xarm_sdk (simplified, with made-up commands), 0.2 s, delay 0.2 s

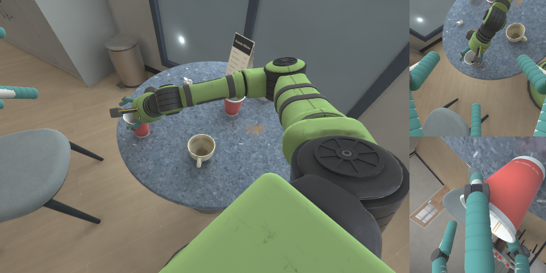R 604 -152 838, 73 29 -62, -57 -22 -79, 78. L 442 6 1147, 21 -75 -63, -96 -27 0, 102. Camera 106 -49 1305, 45 -39 -80, -66 -76 0
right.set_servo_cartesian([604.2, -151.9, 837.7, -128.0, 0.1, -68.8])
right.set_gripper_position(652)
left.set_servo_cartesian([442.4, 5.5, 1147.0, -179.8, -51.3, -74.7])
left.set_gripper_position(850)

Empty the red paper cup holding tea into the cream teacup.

right.set_servo_cartesian([602.1, -152.8, 845.7, -128.0, 0.3, -68.9])
right.set_gripper_position(641)
left.set_servo_cartesian([442.5, 5.5, 1147.0, -179.8, -51.3, -74.7])
